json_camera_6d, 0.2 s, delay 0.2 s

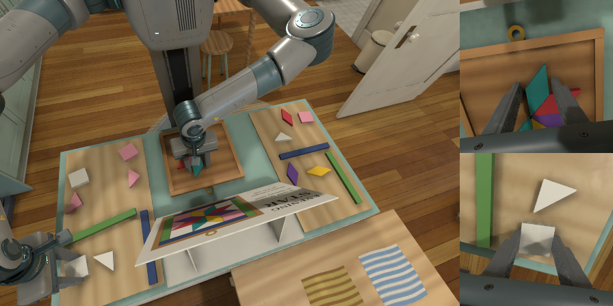R -411 309 578, -5 51 86, 45 78 -43, 52. L -109 47 751, -5 50 86, -95 24 -19, 50. Base. Camera 701, 5 -50 -86
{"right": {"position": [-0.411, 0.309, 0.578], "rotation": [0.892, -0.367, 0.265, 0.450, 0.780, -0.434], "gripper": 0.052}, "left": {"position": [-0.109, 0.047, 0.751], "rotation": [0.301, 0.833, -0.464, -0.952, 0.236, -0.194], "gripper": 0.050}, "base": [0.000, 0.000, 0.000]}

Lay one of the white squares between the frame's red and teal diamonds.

{"right": {"position": [-0.396, 0.271, 0.554], "rotation": [0.848, -0.438, 0.297, 0.528, 0.744, -0.410], "gripper": 0.042}, "left": {"position": [-0.086, 0.012, 0.724], "rotation": [0.284, 0.835, -0.471, -0.957, 0.220, -0.187], "gripper": 0.050}, "base": [0.000, 0.000, 0.000]}
